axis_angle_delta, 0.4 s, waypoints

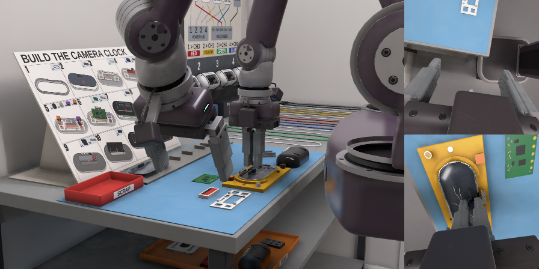R 341 -279 819, 1 0 -100, 99 -10 1, 10. L 336 77 900, -5 -50 -87, -99 11 -1, 94. Base. Camera 71 734 1089, 35 -92 -20, -93 -35 0

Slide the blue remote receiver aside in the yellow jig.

right position: -0.1 0.0 -0.8; rotation: -0.98 -0.18 0.06 0.2; gripper: 1.0
left position: 0.0 0.0 0.0
base: 0.0 0.0 0.0
